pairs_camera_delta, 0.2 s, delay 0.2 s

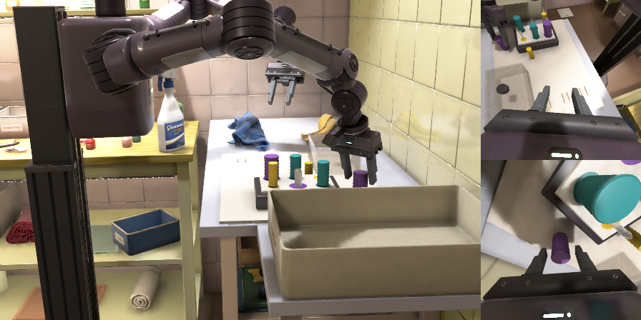R 288 38 1270, 23 84 49, -74 -18 65, 56. L 115 -175 1547, -22 90 -38, -93 -8 35, 43. Base. Camera 457, -2 -96 -28

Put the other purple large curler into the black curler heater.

R: position x=+0 y=+3 z=+1 rotation rx=+0.0 ry=-0.1 rz=+0.0 grip=-28 | L: position x=+0 y=+0 z=+0 | base forward=+0 left=+0 turn_left=+0.0
